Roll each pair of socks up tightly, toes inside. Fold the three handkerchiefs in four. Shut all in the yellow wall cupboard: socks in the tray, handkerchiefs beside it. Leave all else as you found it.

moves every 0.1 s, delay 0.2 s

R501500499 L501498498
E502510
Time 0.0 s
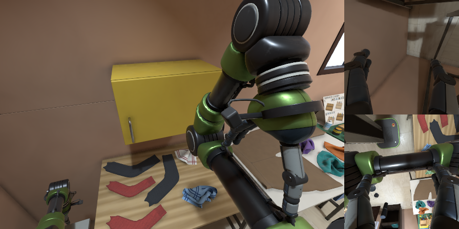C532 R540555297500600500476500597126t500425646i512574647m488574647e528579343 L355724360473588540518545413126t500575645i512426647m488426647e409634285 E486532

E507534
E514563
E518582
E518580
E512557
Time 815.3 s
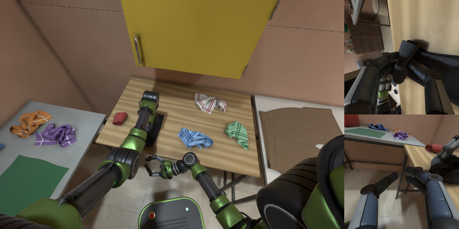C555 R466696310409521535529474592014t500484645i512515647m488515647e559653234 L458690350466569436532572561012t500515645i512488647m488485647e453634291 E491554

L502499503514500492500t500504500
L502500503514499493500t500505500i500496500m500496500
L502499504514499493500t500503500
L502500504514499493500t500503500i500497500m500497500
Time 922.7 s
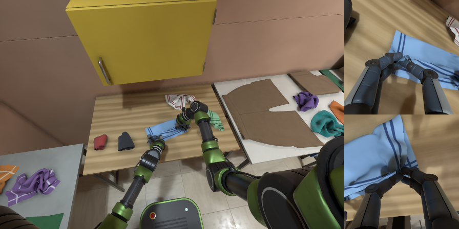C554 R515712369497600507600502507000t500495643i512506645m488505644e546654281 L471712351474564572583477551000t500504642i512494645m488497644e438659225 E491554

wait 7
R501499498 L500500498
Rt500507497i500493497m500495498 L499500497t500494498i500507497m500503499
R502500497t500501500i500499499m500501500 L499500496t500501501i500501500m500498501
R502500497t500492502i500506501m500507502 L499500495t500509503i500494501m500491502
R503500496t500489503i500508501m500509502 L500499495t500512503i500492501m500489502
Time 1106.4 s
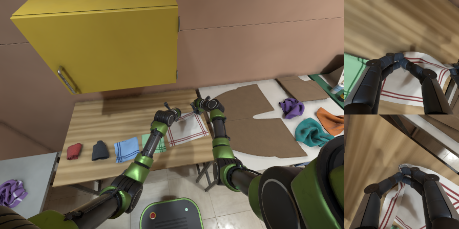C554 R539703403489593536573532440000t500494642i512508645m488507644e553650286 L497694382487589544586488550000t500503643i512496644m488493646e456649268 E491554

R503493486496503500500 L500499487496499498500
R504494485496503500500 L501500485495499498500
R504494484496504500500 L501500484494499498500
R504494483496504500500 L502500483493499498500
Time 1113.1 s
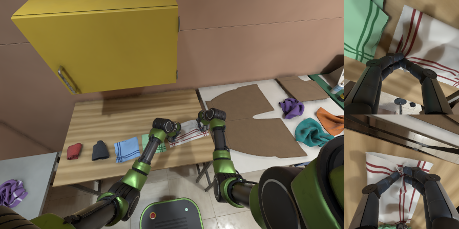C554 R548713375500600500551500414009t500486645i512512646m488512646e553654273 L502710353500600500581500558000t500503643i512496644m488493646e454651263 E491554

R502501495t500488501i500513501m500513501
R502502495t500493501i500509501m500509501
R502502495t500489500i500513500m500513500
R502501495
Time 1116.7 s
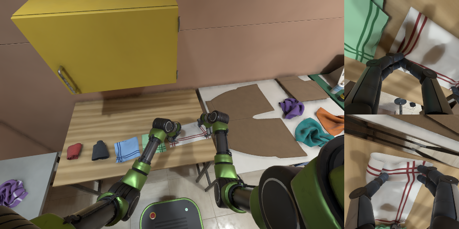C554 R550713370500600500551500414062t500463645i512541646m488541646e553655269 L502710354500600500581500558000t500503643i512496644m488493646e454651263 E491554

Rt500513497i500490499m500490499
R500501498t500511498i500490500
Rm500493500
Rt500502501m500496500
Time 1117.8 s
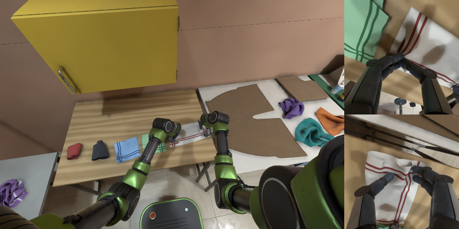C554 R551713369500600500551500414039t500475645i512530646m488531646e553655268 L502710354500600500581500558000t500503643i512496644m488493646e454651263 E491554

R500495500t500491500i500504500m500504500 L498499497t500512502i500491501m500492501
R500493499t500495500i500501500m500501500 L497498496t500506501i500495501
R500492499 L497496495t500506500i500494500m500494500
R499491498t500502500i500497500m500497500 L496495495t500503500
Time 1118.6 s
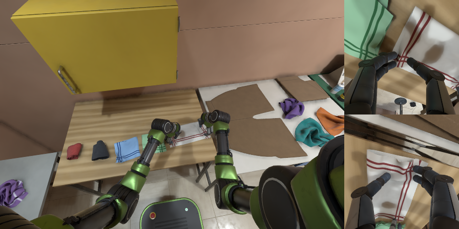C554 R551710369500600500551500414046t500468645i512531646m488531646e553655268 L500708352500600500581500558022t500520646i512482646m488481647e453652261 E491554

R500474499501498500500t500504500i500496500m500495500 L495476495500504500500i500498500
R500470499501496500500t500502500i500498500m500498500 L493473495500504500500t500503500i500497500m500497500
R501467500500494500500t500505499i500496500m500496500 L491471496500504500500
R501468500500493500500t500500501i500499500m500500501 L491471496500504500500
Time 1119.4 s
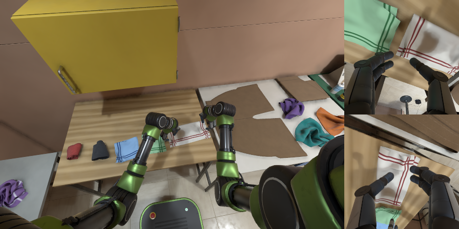C554 R551694370500600501557501418034t500475645i512525646m488526647e553655270 L496693349500600501586499552034t500526646i512475647m488475647e452653260 E491554

Rt500502500i500499500m500499500
Rt500504499i500497499m500497499
R502498498500499500500t500495502i500502501m500502501 L502500501500501500500
R506496496501497500500m500502501 L506501505500502500500
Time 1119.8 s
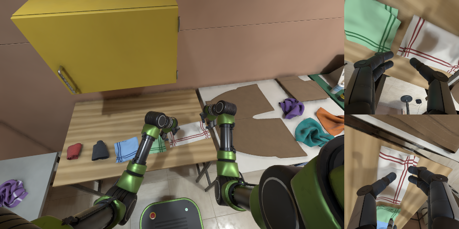C554 R551692370500600501558501419023t500481644i512521646m488521646e553654271 L496692349500600501586500551034t500526646i512475647m488475647e452653260 E491554

R512493494502495500500 L512502510500503500500
R515492492503493500500t500498500 L516503513500504500500
R518491491503492499500 L518504515500505500500
R520491489503491499500 L519505515500506500500
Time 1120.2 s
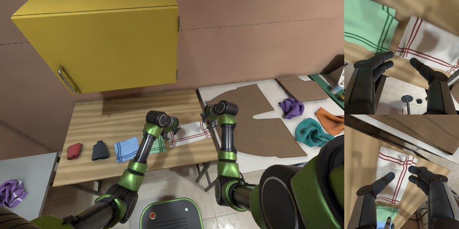C554 R553692369500600501560501420029t500477646i512523646m488522647e554655270 L498693351500600500587500550034t500526646i512475647m488475647e453652262 E491554

R522491489503490499500 L520506515500506500500
R523491488503490500500 L521507515500506500500
R524492488503490500500 L521508513500506500500
R525492487503490500500 L522509512500506499500
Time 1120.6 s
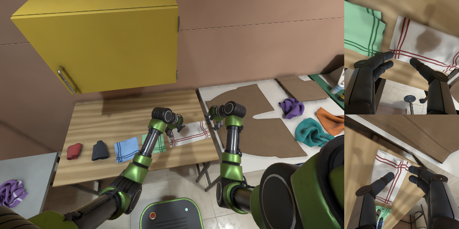C554 R559689366500600505568504426030t500476645i512523647m488523647e555655268 L504694356500600500590500544034t500526646i512475647m488475647e456649268 E491554

R526493486504489500500 L523510511501506499500
R527494486504489499500 L523510510501506499500
R527495485505489499500 L522511508501506500500
R527496485505490499500 L522512507500506500500
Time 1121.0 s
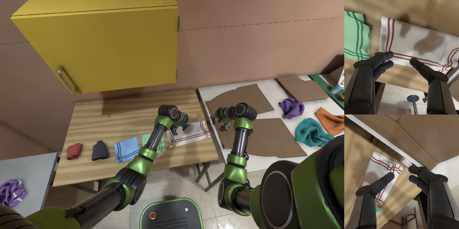C554 R568686362499600509576507435030t500476645i512523647m488523647e556655266 L511698361500600500592500538034t500526646i512475647m488475647e460645275 E491554

R526497485505490499500 L520514506500506500500
R525498486505491499500 L518515505500506499500
R522498488504491499500 L514515504501505499500
R518499489504491499500 L511517503501504499500
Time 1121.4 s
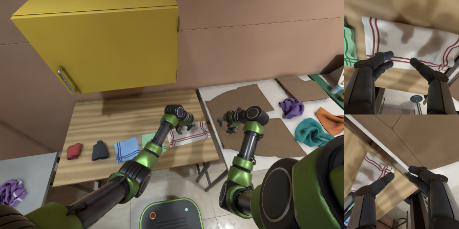C554 R577685358498599515583509445030t500476645i512523647m488523647e558655264 L519702363500600500595500531034t500526646i512475647m488475647e465642280 E491554

R515499490504492498500 L508518502501503500500
R512499491503492498500 L506518501500502500500
R509499493502494499500 L504514500
L502509499
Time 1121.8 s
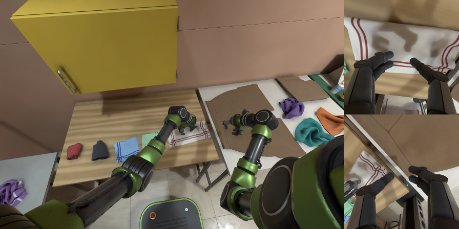C555 R584688356498598520589511455030t500476645i512523647m488523647e559658265 L523710366500600500596500527034t500526646i512475647m488475647e468641285 E491554

hold
hold
hold
hold
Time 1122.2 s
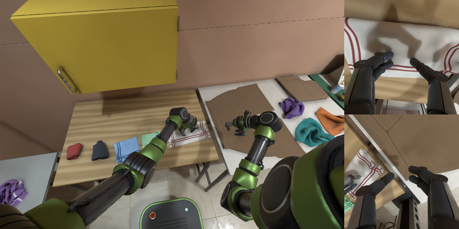C555 R586688354497598521591511460030t500476645i512523647m488523647e560658265 L525714367500600500597500526034t500526646i512475647m488475647e469639287 E491554

L499500499
L499502499
L499503499
L499504499
L499504499
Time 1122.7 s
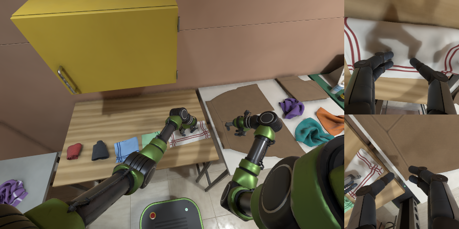C555 R586688354497598521591511460030t500476645i512523647m488523647e560658265 L525715367500600500597500526034t500526646i512475647m488475647e469639287 E491554

L499504499
L499505499
L499504499t500498500i500503500m500502500
Lt500495499m500504500
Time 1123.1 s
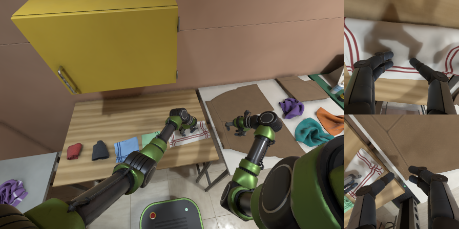C554 R586685353497598521591511460030t500476645i512523647m488523647e559655264 L525713366500600500597500526034t500526645i512475646m488475646e469636286 E491554

L499503499t500491497i500507498m500507498
Lt500487496i500510498m500510498
L499502498i500509498m500509498
Lt500493498i500507499m500507499
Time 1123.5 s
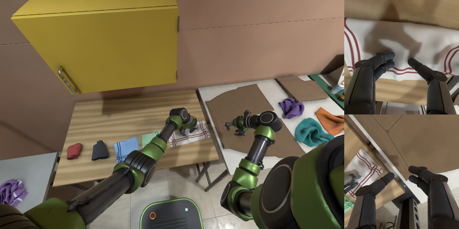C554 R586685353497598521591511460030t500476645i512523647m488523647e559655264 L525713366500600500597500526024t500520644i512479645m488479645e469636287 E491554

Lt500496499i500505499m500505499
L499501498t500499501i500502500m500501500
L499502498t500502502i500499501m500499501
Lt500503503i500498502m500498502
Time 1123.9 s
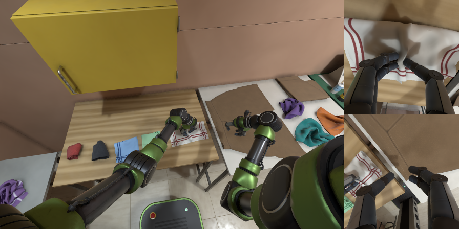C554 R586685353497598521591511460030t500476645i512523647m488523647e559655263 L525714366500600500597500526007t500511641i512487644m488487644e469636287 E491554

Lt500503502m500497502
L499503498t500503502i500498502
hold
Lt500504501
Lt500504502i500497502m500496502
L499503498t500500501i500500501m500500501
Lt500495499i500503500m500503500
L498503498t500491497i500506498m500506498
Li500507498m500506498
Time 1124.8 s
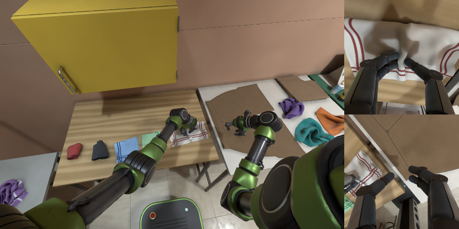C554 R586685353497598521591511460030t500476645i512523647m488523647e559655264 L525713366500600500597500526010t500513644i512486645m488486645e469636287 E491554

L498502498t500492497i500507498m500506498
L499502498
hold
Lt500495498i500505499m500504499
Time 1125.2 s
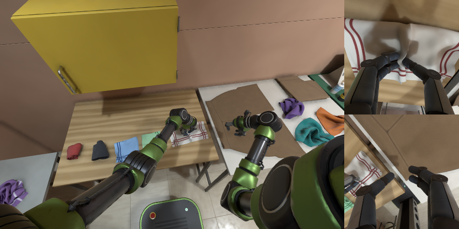C554 R586685353497598521591511460030t500476645i512523647m488523647e559655264 L525713366500600500597500526004t500509643i512488645m488489644e469636287 E491554

L499502498m500505499
hold
Li500505499
L499503498t500494498
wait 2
L499502498m500505498
hold
Li500506498
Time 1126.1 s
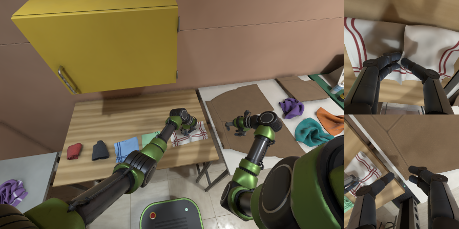C554 R586685353497598521591511460030t500476645i512523647m488523647e559655264 L525714366500600500597500526000t500507642i512491645m488491644e469636287 E491554

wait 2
L499496498
L499493498
L499489498
L499486498500501500500m500506498
L499483498
L499482498
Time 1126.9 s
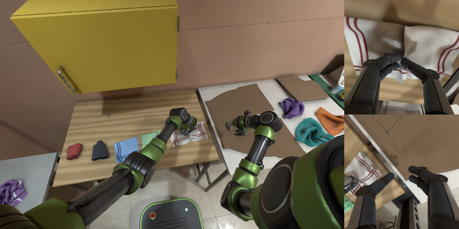C555 R586688355497598521591511460030t500476645i512523647m488523647e560658265 L525715367500600500597500526000t500506642i512492644m488491645e469639287 E491554

L499481498t500494498
L500481498
L500480498500501500500
L501480498t500494497
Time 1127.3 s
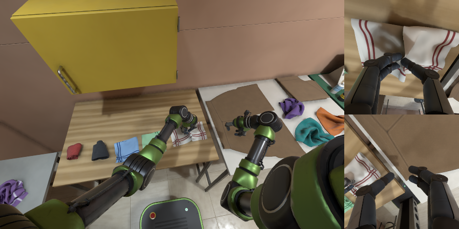C555 R586688354497598521591511460030t500476645i512523647m488523647e560658265 L525709366500600500597500525000t500506642i512492644m488491645e469640286 E491554

L500479497i500505498m500507498
L501479497
L501479497500501500500t500494497
L501479497
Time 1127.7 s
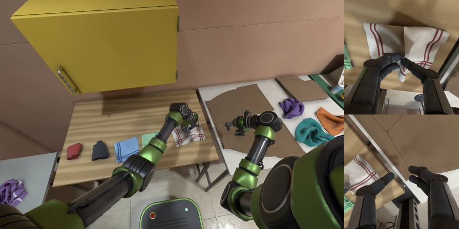C555 R586688354497598521591511460030t500476645i512523647m488523647e560658265 L525703366500600500597500524000t500506643i512492644m488491645e468641285 E491554

L501478496t500493497
L501478495
L501478494
L501478494500501500500
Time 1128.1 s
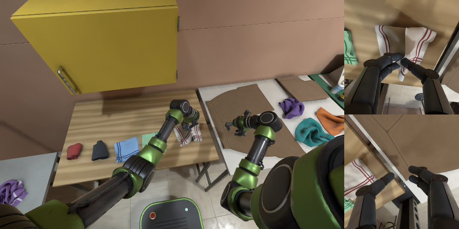C555 R586688354497598521591511460030t500476645i512523647m488523647e560658265 L526696365500600500597500524000t500506643i512492644m488492645e468641284 E491554

L502479494i500506498
L502480493
L503482492500501500500
L503484491
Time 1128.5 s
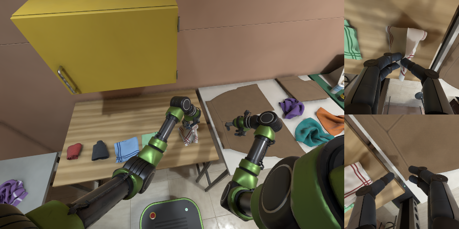C555 R586688354497598521591511460030t500476645i512523647m488523647e560658265 L526689364500600500597500523000t500506643i512492644m488491645e468642283 E491554

L503486490
L503488489500501500500
L504489487
L504490486500501500500
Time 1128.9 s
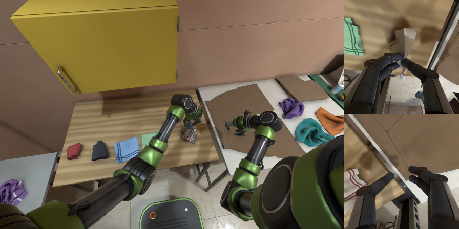C555 R586688354497598521591511460030t500476645i512523647m488523647e560658265 L527684361500600500598500522000t500506643i512493645m488491646e469642282 E491554

L505492486500501500500
L504493486
L503496490
L501497494
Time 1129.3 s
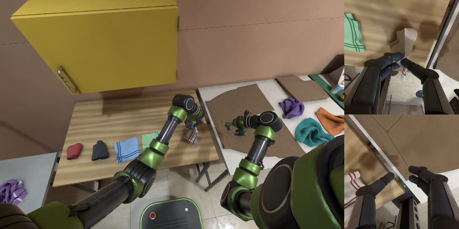C555 R586688354497598521591511460030t500476645i512523647m488523647e560658265 L529681357500600500598500521000t500506643i512493645m488491646e469643280 E491554

hold
hold
hold
hold
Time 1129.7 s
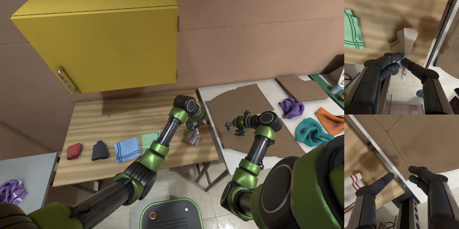C555 R586688355497598521591511460030t500476645i512523647m488523647e560658265 L530680355500600500598500521000t500506643i512493645m488491646e469644279 E491554

hold
hold
hold
hold
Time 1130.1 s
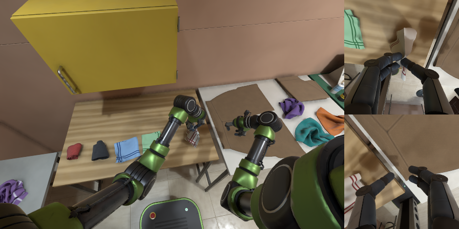C555 R586688354497598521591511460030t500476645i512523647m488523647e560658265 L530680355500600500598500521000t500506643i512493645m488491646e469644279 E491554

L495499495
L491498491500501500500
L487498487
L485498485
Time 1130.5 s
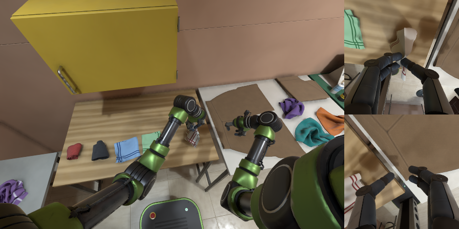C555 R586688355497598521591511460030t500476645i512523647m488523647e560658265 L530680355500600500598500521000t500506643i512493645m488491646e469644279 E491554

L484499484
L483499483500501500500
L482499482
L481499482
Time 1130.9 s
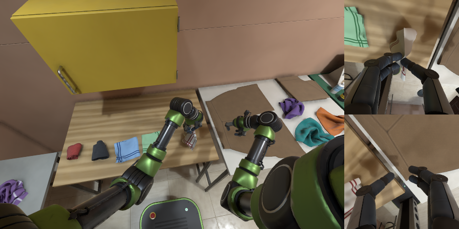C555 R586688354497598521591511460030t500476645i512523647m488523647e560658265 L525679351500600500598500520000t500506643i512493645m488491646e466647275 E491554

L480499482500501500500
L480499482
L480500481500501499500
L480501479500502499500
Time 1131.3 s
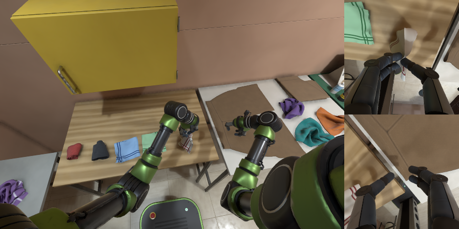C555 R586688355497598521591511460030t500476645i512523647m488523647e560658265 L519679345500600500598500519000t500506643i512493645m488491646e462651270 E491554

L480502479500502498500
L481502480
L481503482500501499500
L481504485500501499500
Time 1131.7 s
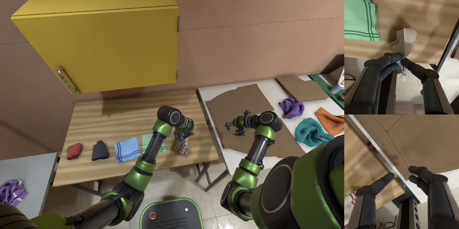C554 R586685353497598521591511460030t500476645i512523647m488523647e559655264 L513677338501600501599498517000t500506643i512493645m488491646e457651262 E491554

L481505489
L482506492500501499500
L483508495
L486510496
